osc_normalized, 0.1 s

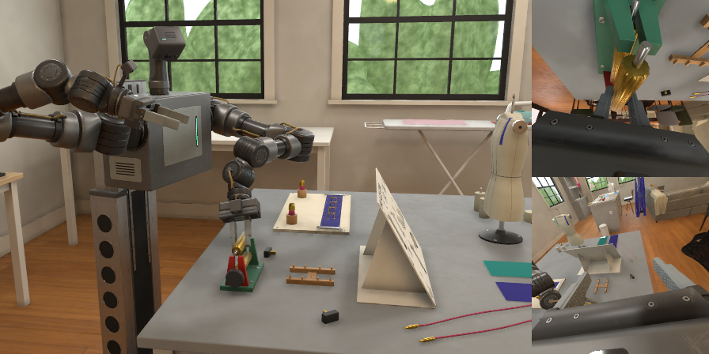R 396 -403 1189, 87 37 -32, 39 -92 2, 110. L 421 -166 828, 31 -54 -78, 95 26 19, 27. Camera 1074 -1392 1326, -41 88 -22, 91 42 -1

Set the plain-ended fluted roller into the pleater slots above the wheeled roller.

[0.000, 0.000, 0.000, 0.000, 0.000, 0.000, -1.00, -0.002, -0.004, -0.038, 0.015, 0.003, 0.013, 0.70]
